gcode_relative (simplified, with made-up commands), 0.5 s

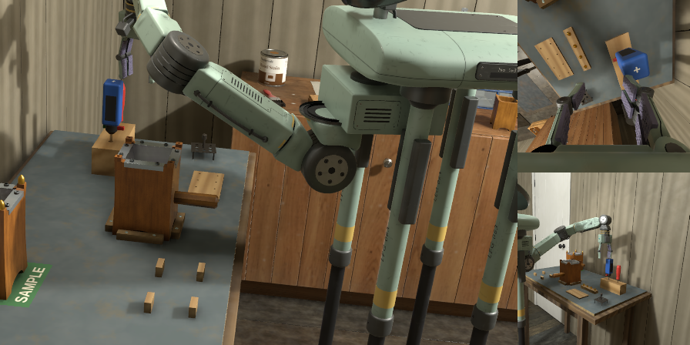R 576 -401 268, -4 -6 -100, 81 -59 0, 62. Base. Camera 743 1423 816, -24 -89 -39, -97 21 10

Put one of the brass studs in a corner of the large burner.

G91 G1 X-34.6 Y8.1 Z-40.4 A0.9 B-0.7 C-19.4 S23.6
